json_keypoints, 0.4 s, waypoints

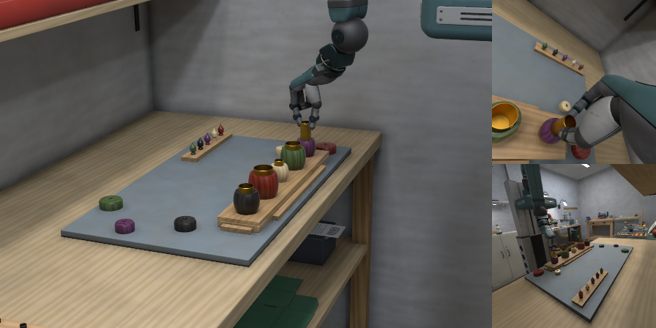R 451 -184 113, 0 0 -100, 89 -46 0, 10, tips 15 29 124, 16 63 125, 7 45 62. Base. Camera -90 1494 623, 36 -88 -33, -93 -37 -2
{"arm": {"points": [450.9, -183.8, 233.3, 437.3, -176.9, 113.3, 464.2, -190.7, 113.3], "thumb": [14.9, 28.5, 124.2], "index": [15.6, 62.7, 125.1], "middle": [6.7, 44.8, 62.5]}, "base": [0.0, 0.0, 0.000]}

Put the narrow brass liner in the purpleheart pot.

{"arm": {"points": [450.9, -184.0, 222.6, 442.0, -179.2, 102.7, 459.8, -188.3, 102.6], "thumb": [16.4, 38.2, 121.7], "index": [16.4, 53.8, 123.1], "middle": [6.7, 44.8, 62.4]}, "base": [-0.2, 0.0, 0.001]}
